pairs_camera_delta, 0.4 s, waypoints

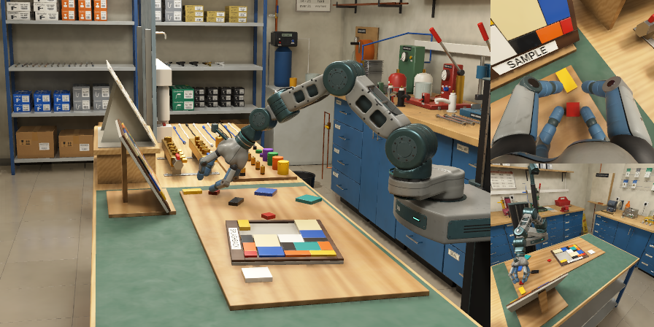R -109 50 2115, -63 70 34, 72 34 61, 53, tips 0 -36 157, 36 0 158, 0 36 157, -36 0 158. Base. Camera 563, 1 -98 -22

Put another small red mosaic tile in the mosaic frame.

position x=-1 y=+15 z=+5 rotation rx=+0.0 ry=-0.1 rz=+0.1 grip=-6 thumb thumb_x=+0 thumb_y=+5 thumb_z=+0 index index_x=-6 index_y=+0 index_z=+0 middle middle_x=+0 middle_y=-5 middle_z=+0 ring ring_x=+6 ring_y=+0 ring_z=+0 | base forward=+0 left=+0 turn_left=+0.0
